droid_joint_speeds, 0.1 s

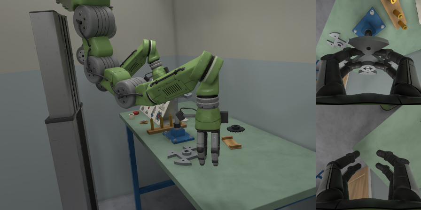R joints 49 3 47 63 120 148 5, 382 -540 150, 0 0 -100, 41 91 0, 38, tips 18 -27 146, 18 27 147, -18 27 147, -18 -27 147. L joints -31 -39 59 108 51 -135 -41, 374 17 215, 31 -20 -93, 54 84 0, 22, tips 18 18 130, 18 -19 130, -18 -23 131, -18 22 130. Torso joints 781. Base. Camera 168 -1189 485, 12 96 -25, 99 -14 -8

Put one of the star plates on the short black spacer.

[0.00, 0.00, 0.00, 0.00, 0.00, 0.00, 0.00, 0.70, 0.000, 0.000, 0.000, 0.000, 0.000, 0.000, 0.000, 0.000, 0.000, 0.000, 0.000, 0.000, 0.01, 0.10, -0.39, 0.04, -0.28, 0.42, -0.29, 0.94, 0.000, 0.000, 0.000, 0.000, 0.000, 0.000, 0.000, 0.000, 0.000, 0.000, 0.000, 0.000, 0.000, 0.000, 0.000, 0.00]
